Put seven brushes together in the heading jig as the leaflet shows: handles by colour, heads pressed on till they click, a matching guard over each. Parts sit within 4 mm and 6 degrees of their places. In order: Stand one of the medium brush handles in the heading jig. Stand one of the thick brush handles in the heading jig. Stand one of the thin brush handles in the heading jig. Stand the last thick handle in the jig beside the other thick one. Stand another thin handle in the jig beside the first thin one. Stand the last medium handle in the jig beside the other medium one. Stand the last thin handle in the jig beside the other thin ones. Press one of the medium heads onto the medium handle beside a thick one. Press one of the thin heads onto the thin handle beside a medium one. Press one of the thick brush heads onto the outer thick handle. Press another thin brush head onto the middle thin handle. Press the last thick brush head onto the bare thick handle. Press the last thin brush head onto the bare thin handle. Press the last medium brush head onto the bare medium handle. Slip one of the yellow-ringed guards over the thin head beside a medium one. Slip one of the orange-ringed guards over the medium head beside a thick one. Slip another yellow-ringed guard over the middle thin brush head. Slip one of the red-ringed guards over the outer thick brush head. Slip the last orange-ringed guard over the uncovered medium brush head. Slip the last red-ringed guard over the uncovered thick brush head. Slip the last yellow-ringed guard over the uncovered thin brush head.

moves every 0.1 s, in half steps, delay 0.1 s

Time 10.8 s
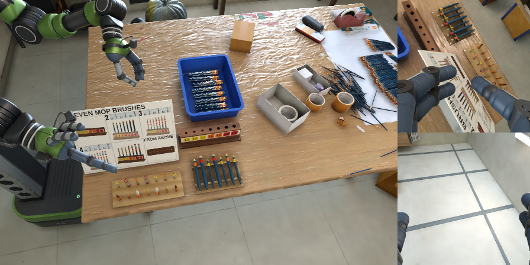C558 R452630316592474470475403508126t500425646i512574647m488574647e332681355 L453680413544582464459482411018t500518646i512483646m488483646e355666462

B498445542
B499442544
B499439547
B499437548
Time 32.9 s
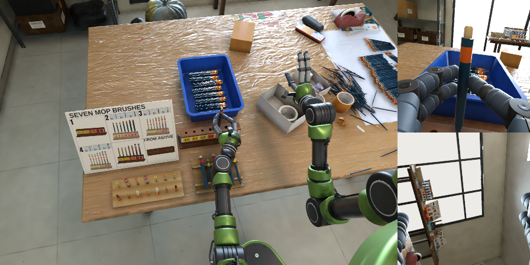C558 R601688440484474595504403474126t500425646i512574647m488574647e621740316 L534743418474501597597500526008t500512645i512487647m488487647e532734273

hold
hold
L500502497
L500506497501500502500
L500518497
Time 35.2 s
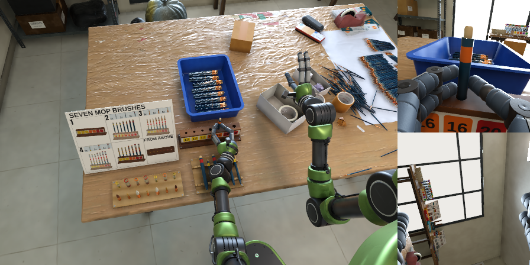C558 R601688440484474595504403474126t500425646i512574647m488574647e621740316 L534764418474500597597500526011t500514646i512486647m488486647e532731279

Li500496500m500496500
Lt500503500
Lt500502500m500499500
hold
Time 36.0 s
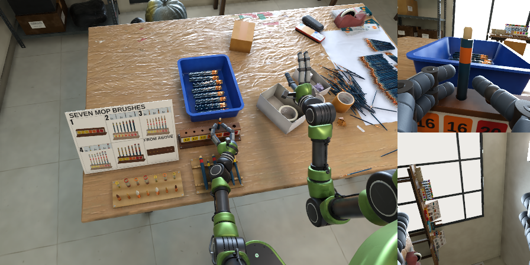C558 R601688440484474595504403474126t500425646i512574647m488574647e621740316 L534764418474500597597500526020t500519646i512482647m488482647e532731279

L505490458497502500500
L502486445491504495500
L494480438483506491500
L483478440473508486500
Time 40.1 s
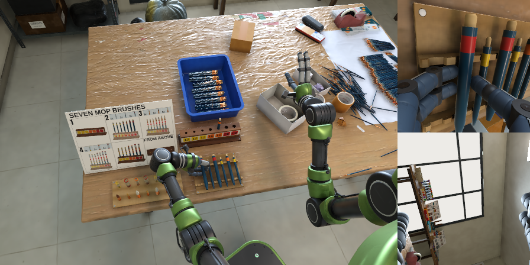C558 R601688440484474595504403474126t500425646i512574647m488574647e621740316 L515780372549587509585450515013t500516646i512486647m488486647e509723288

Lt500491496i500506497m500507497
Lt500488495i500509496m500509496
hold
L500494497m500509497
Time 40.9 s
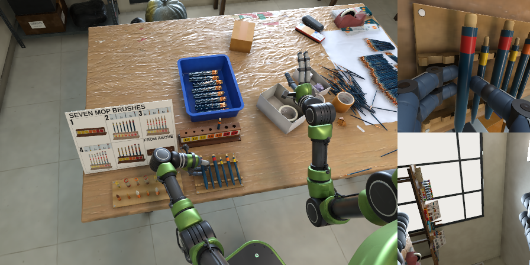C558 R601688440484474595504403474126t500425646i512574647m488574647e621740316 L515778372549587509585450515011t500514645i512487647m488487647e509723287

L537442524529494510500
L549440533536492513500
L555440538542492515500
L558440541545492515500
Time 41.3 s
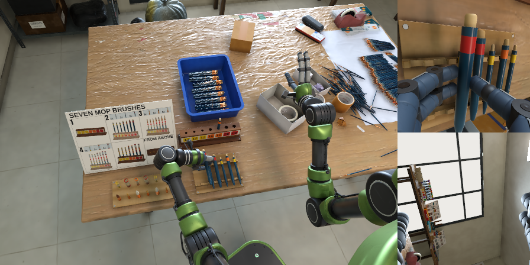C558 R601688440484474595504403474126t500425646i512574647m488574647e621740316 L519770376544587521588453511011t500514645i512487647m488487647e513727282

L561440541546492517500
L562442543546490517500
L562442543546490517500
L560444544548490518500
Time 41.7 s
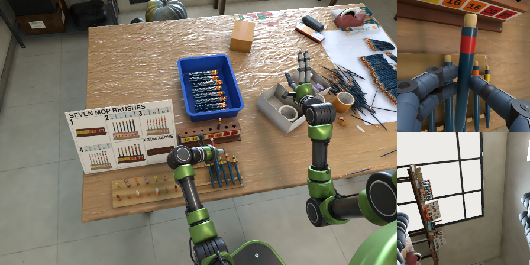C558 R601688440484474595504403474126t500425646i512574647m488574647e621740316 L528761384534583544591460505011t500514645i512487647m488487647e520732276

L559446542548490518500
L556452542549490517500
L554460542548490515500
L549466543548490515500
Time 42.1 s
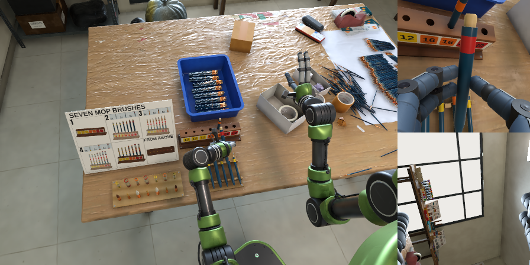C558 R601688440484474595504403474126t500425646i512574647m488574647e621740316 L538752392523572565595469501011t500514645i512487647m488487647e525734272

L548470544546490517500
L546474542548490518500
L546476542548490518500
L544478542548490518500
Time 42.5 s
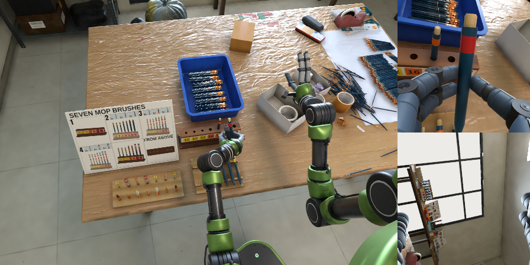C558 R601688440484474595504403474126t500425646i512574647m488574647e621740316 L545747400513555583598478499011t500514645i512487647m488487647e529736269

L539480546546490517500
L530488550546490517500
L519494556548490515500
L510500558546490517500
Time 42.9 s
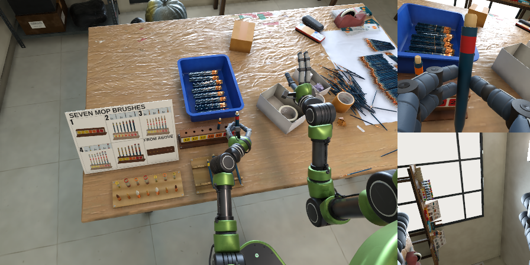C558 R601688440484474595504403474126t500425646i512574647m488574647e621740316 L552743408504533594599488500011t500514645i512487647m488487647e532736269

L503504559545490518500
L503504552538492516500
L501504540530494512500
L500500526521496507500
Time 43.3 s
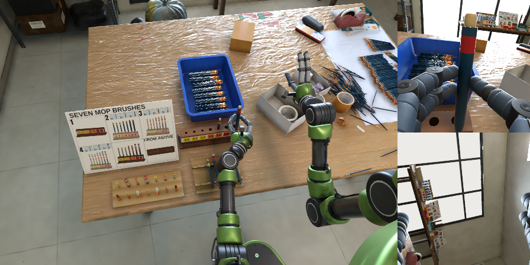C558 R601688440484474595504403474126t500425646i512574647m488574647e621740316 L553743417497509600600497503011t500514645i512487647m488487647e534733275

L499500511511496504500
hold
hold
hold
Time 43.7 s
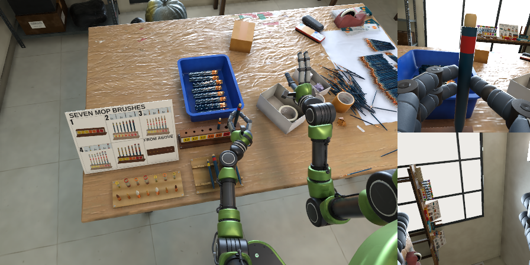C558 R601688440484474595504403474126t500425646i512574647m488574647e621740316 L553744421495500600600500505011t500514645i512487647m488487647e534732279

hold
L499500498
L499506498
L497518500
L497530500
L497544500
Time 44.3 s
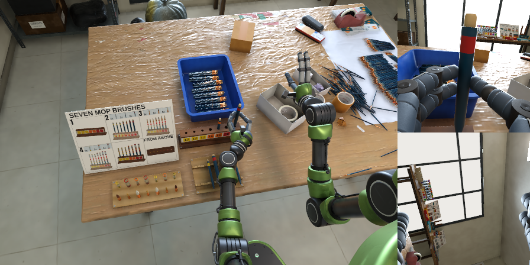C558 R601688440484474595504403474126t500425646i512574647m488574647e621740316 L553745421495500600600500505011t500514645i512487647m488487647e534731279

L499556498498500501500
L499564498
L499566496
L499560496
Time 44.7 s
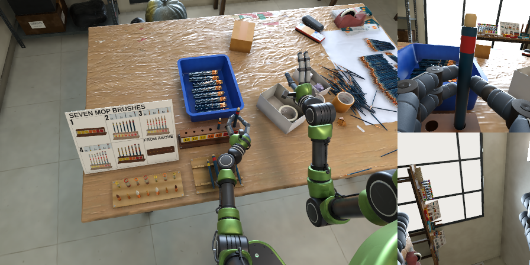C558 R601688440484474595504403474126t500425646i512574647m488574647e621740316 L552753421495501600600500505011t500514645i512486647m488487647e534730281

L499550496
L499536498
L500522497
L499510498
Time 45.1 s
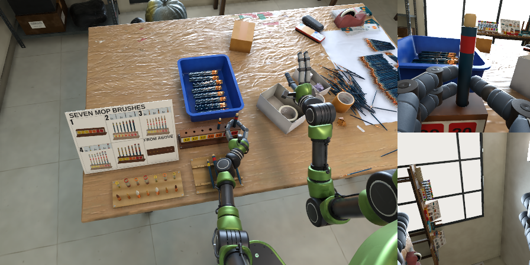C558 R601688440484474595504403474126t500425646i512574647m488574647e621740316 L552762421495501600600500505011t500514645i512487647m488487647e535728284

hold
hold
hold
Lt500493497i500507497m500507497
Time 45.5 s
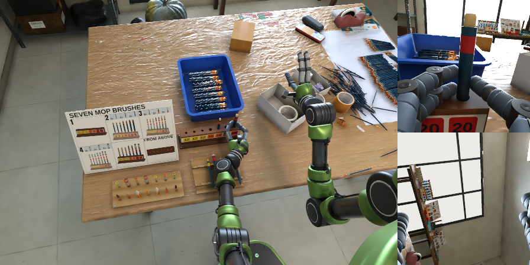C558 R601688440484474595504403474126t500425646i512574647m488574647e621740316 L552764421495501600600500505011t500514645i512487647m488487647e535728286

Lt500498499i500502499m500502499
Lt500501500i500499500m500499500
Lt500502500i500498500m500498500
Lt500503500i500497500m500496500
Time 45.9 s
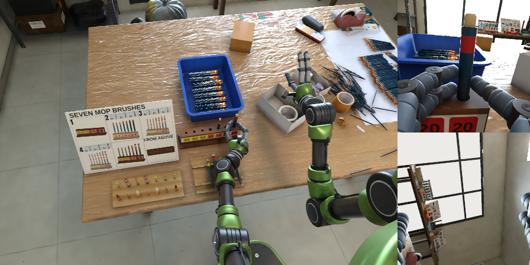C558 R601688440484474595504403474126t500425646i512574647m488574647e621740316 L552764421495501600600500505014t500516645i512485647m488486647e535728286

Li500497500
hold
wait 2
L500498490
L498496481
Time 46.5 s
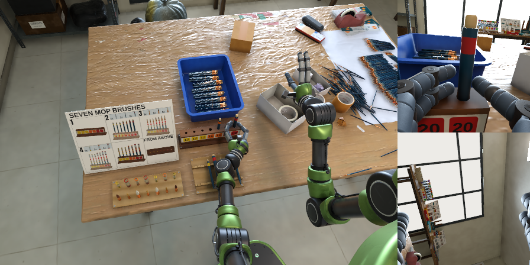C558 R601688440484474595504403474126t500425646i512574647m488574647e621740316 L552764421495501600600500505020t500519645i512482647m488482647e535728286

L493492465
L485486453499502498500
L478484443491502495500
L471480438481504492500
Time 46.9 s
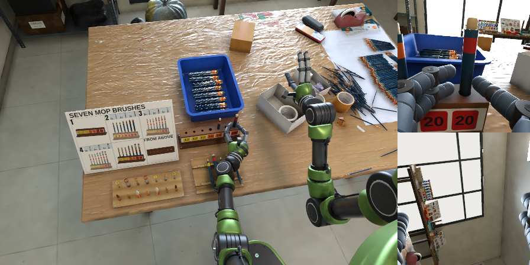C558 R601688440484474595504403474126t500425646i512574647m488574647e621740316 L552763418495501600600500505020t500519645i512482647m488482647e534731280

L468480441470506488500
L465480443462508487500
L463482447456508484500
L463484450454508483500
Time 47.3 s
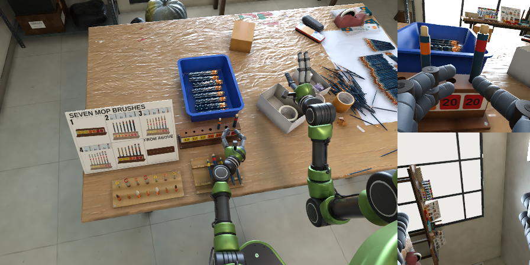C558 R601688440484474595504403474126t500425646i512574647m488574647e621740316 L547760408498515599600495502020t500519645i512482647m488482647e532736268

L463486450452508482500
L463484450454508483500
L463486450454508483500
L463486450454508483500
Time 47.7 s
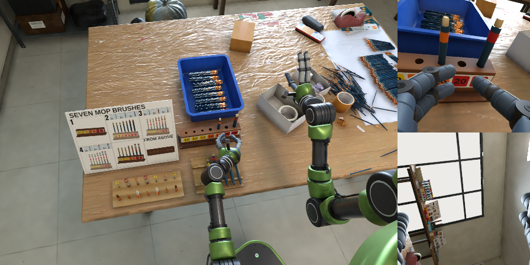C558 R601688440484474595504403474126t500425646i512574647m488574647e621740316 L542759401506539592599486500020t500519645i512482647m488482647e530737263

L463488453451508483500
L463490453451510483500
L462498456451510483500
L461506457454510483500
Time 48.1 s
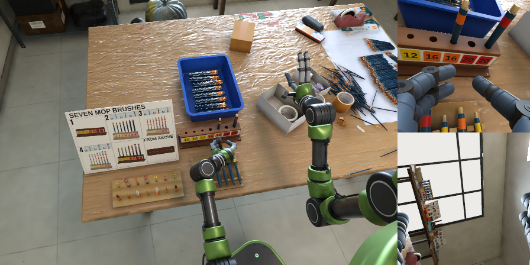C558 R601688440484474595504403474126t500425646i512574647m488574647e621740316 L536757393514560578597477500020t500519645i512482647m488482647e527737265

L459514458454508483500
L458520460454508483500
L457522462454508483500
L457524462452510482500
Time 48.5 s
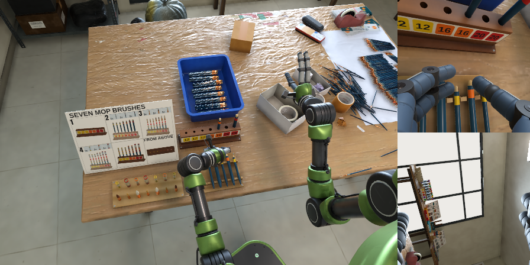C558 R601688440484474595504403474126t500425646i512574647m488574647e621740316 L530760386524576560595468502020t500519645i512482647m488482647e523735269

L457524462452510482500
L457524462454510483500
L457524462452510485500
L460524463454510483500
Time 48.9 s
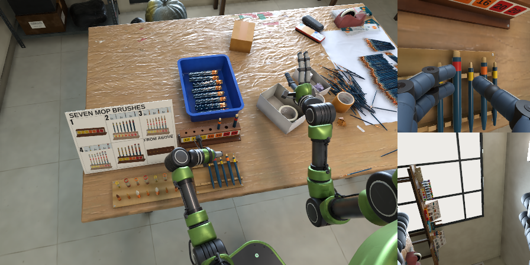C558 R601688440484474595504403474126t500425646i512574647m488574647e621740316 L524764380535586537591459507020t500519645i512482647m488482647e518731277

L467528468458508485500
L476530473464506487500
L488530482475504491500
L496524488
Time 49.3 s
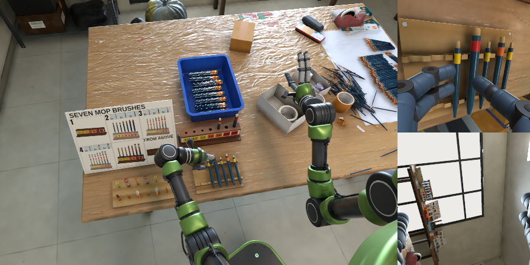C558 R601688440484474595504403474126t500425646i512574647m488574647e621740316 L518769374544588515588454513020t500519645i512482647m488482647e512726284

L502516493
hold
hold
hold
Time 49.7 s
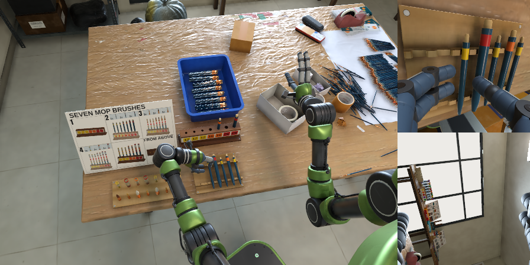C558 R601688440484474595504403474126t500425646i512574647m488574647e621740316 L518772373546588509587453515020t500519645i512482647m488482647e511725286

hold
L502504499t500499499i500502499m500502499
L504508499498500501500t500495499i500505499m500505499
L510518500t500499500i500502500m500502500
L516526500t500496499i500503499m500503499
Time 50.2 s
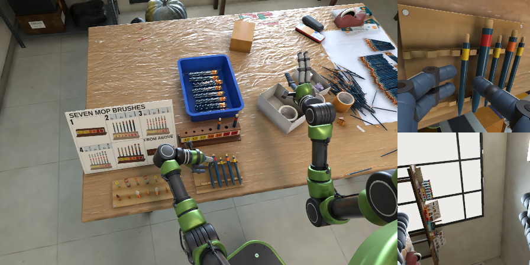C558 R601688440484474595504403474126t500425646i512574647m488574647e621740316 L518773373546588509587453515017t500517645i512484646m488484646e512725286

L518532501t500501501i500499500m500499500
L518534501t500498500i500502500m500502500
L516528500500500500500t500496499i500504499m500504499
L512522498t500501501i500499501m500499501
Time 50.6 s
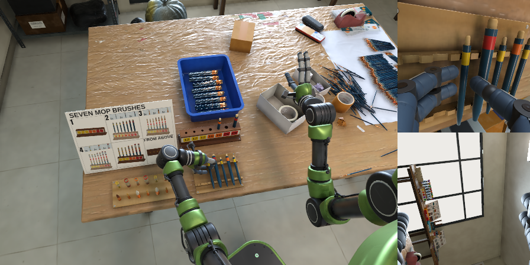C558 R601688440484474595504403474126t500425646i512574647m488574647e621740316 L521777373546588508587453515014t500516645i512485646m488485646e512725286

Lt500502501
Li500497501
Lm500499500
hold
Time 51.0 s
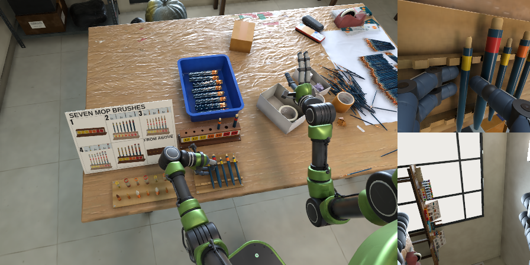C558 R601688440484474595504403474126t500425646i512574647m488574647e621740316 L522780373546588508587453516014t500516645i512485647m488485647e513725287

hold
Lt500495500i500505500m500505500
hold
Lt500495500i500505500m500505500
Lt500499500i500506500
Lt500496498i500503498m500503498
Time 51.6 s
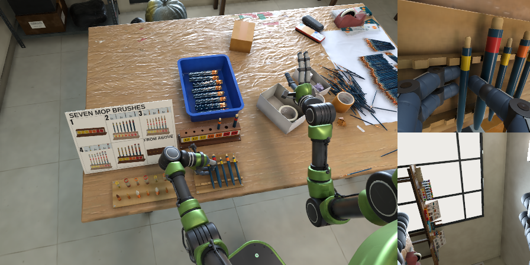C558 R601688440484474595504403474126t500425646i512574647m488574647e621740316 L522780373546588508587453516008t500513646i512488647m488488647e513725287

Lt500492496i500506497m500506497
Lt500488494i500507496m500508496
Lt500489495m500508497
L502494499t500490496i500508497
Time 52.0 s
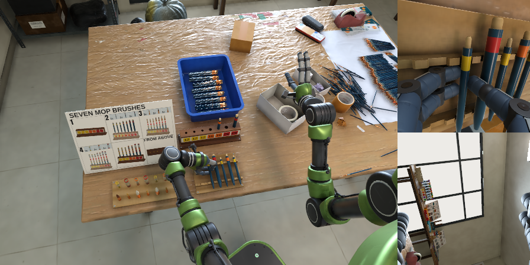C558 R601688440484474595504403474126t500425646i512574647m488574647e621740316 L522780373546588508587453516006t500512645i512489647m488489646e513725287

L502486499
L500474500503500500500
L500458503508498504500
L497448510516494508500
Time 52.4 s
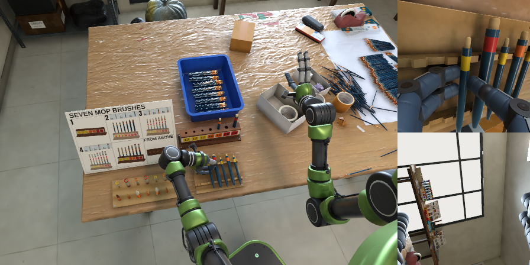C558 R601688440484474595504403474126t500425646i512574647m488574647e621740316 L522779373546588508587453515006t500511645i512489647m488489646e513725286

L498440520527490514500
L497440525536488517500
L498438530542488520500
L496440531545488521500
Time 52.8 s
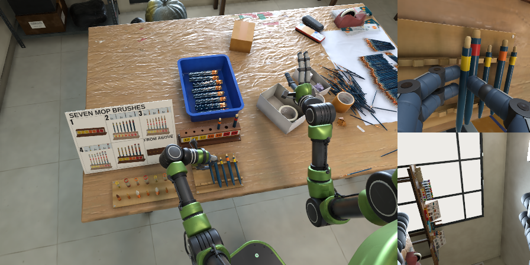C558 R601688440484474595504403474126t500425646i512574647m488574647e621740316 L522770376540590520589457514006t500511645i512489647m488489646e515728282

L496440531545486521500
L495440532545486521500
L496442531545486521500
L496442534546486522500
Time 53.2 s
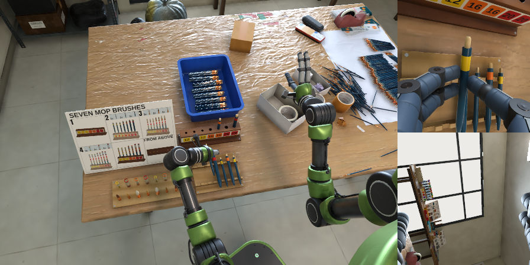C558 R601688440484474595504403474126t500425646i512574647m488574647e621740316 L521761382527586544593465511006t500511645i512489647m488489646e519732275

L496446534547486521500
L493452533546486522500
L492458532545486521500
L489466532546486522500
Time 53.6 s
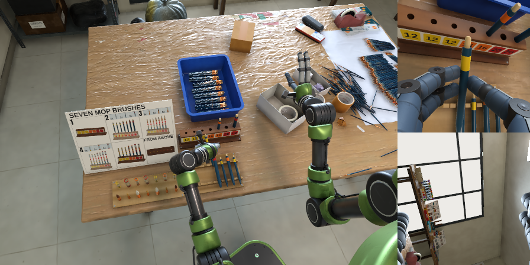C558 R601688440484474595504403474126t500425646i512574647m488574647e621740316 L520752389513574565596474511006t500511645i512489647m488489646e522735270

L489470532547486521500
L489474532547486521500
L488474533546486522500
L489478534545486521500
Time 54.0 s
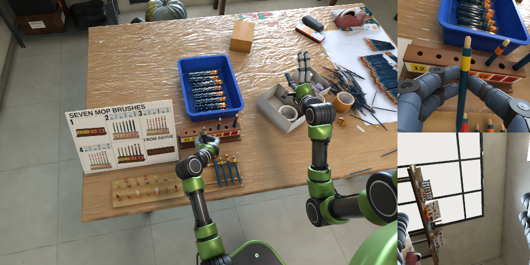C558 R601688440484474595504403474126t500425646i512574647m488574647e621740316 L518747395499557582598483513006t500511645i512489647m488489646e525737265

L490482539546486522500
L495488545546486522500
L498496552546486522500
L500500558545486521500
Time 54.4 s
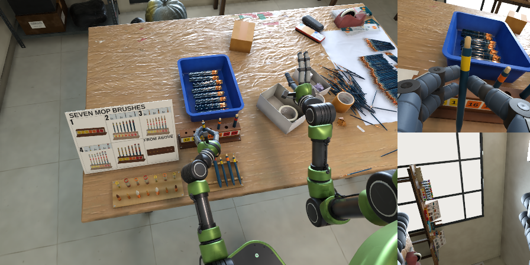C558 R601688440484474595504403474126t500425646i512574647m488574647e621740316 L516743401487534593598491517006t500511645i512489647m488489646e526737263

L502504560543486519500
L501506553538488519500
L501504540530490515500
L499502524520492509500
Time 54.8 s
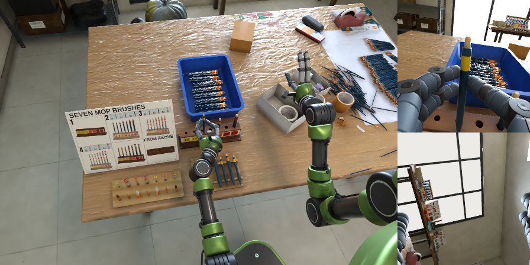C558 R601688440484474595504403474126t500425646i512574647m488574647e621740316 L516743411478509597597497523006t500511645i512489647m488489646e527736268

L499500511
hold
L500498500501500502500
hold
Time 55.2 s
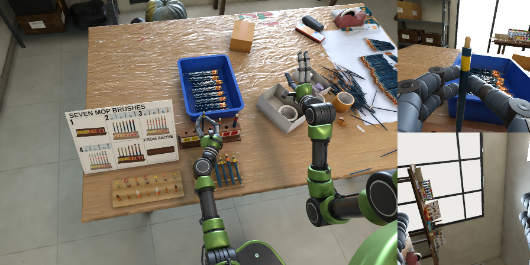C558 R601688440484474595504403474126t500425646i512574647m488574647e621740316 L516744415474500597597499526006t500511645i512489647m488489646e527735271

hold
L499502498
L499506498
L499518498498500501500
L499530498
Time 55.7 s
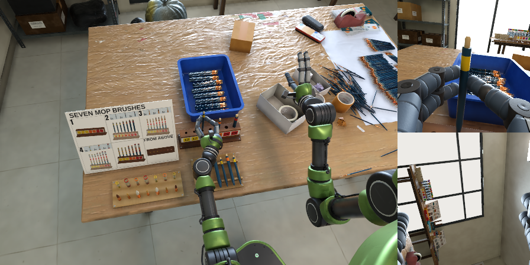C558 R601688440484474595504403474126t500425646i512574647m488574647e621740316 L516744415474500597597500526006t500511645i512489647m488489646e527734271

L499546498
L499556498
L500564497t500491497i500509496m500509497
L500564497
